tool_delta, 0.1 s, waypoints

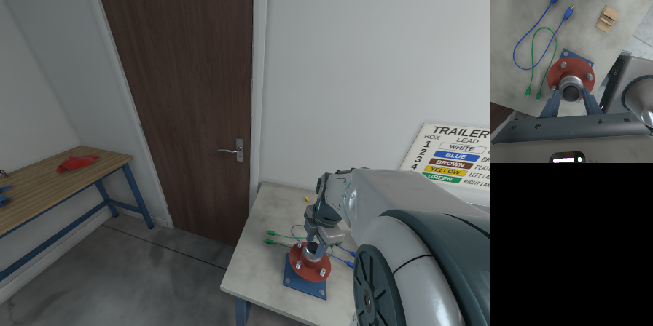R 212 495 321, -1 100 0, 20 0 -98, 42. Base. Camera 668, 0 53 85, 100 0 0

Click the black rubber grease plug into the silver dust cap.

R500500485500500500500 B500500500
